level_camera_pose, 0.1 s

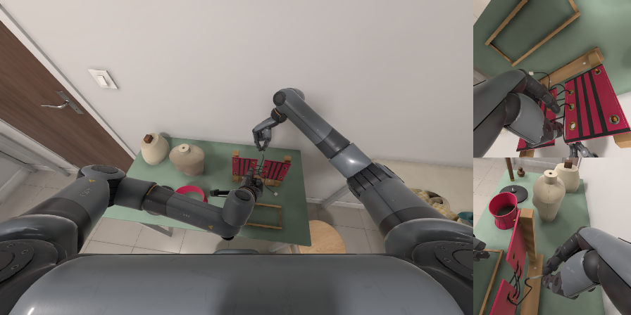R 109 545 423, 7 87 -48, -88 28 39, 0, tips 16 40 123, 24 53 125, 6 45 65, -13 42 57. L 62 552 300, 21 15 97, -30 -93 21, 4, tips 17 -32 124, 25 -62 125, 6 -44 75, -13 -41 66. Head 0 56. Camera 1575, 0 83 56, 100 0 0
R527636356507587452412528539000t500500500i500500500m500500500r500500500 L516638325521515597470407521004t500500500i500500500m500500500r500500500 E500500

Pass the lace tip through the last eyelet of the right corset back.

R527638356506587451412528538000t503508498i499491497 L516638325521515597470407521005m500500499
